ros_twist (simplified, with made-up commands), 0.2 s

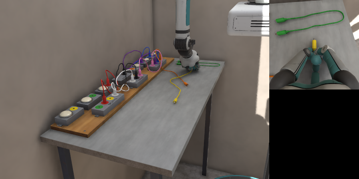R 384 -322 14, -7 -69 -72, -53 64 -56, 21, tips 0 20 115, -4 5 130, 9 9 146, 15 -16 88, -12 -6 146. Base. Camera 79 1074 473, 41 -83 -38, -91 -42 -5

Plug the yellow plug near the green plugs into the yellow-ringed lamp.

twist: {linear: {x: 0.000, y: 0.000, z: 0.000}, angular: {x: 0.00, y: 0.00, z: 0.00}}
gripper: {position: 0.027}
thumb: {thumb_x: 0.000, thumb_y: 0.000, thumb_z: 0.000}
index: {index_x: 0.000, index_y: 0.000, index_z: 0.000}
middle: {middle_x: -0.011, middle_y: 0.021, middle_z: 0.006}
ring: {ring_x: 0.000, ring_y: 0.000, ring_z: 0.000}
little: {little_x: -0.018, little_y: 0.019, little_z: 0.005}
cmd_vel: {linear: {x: 0.000, y: 0.000}, angular: {z: 0.00}}
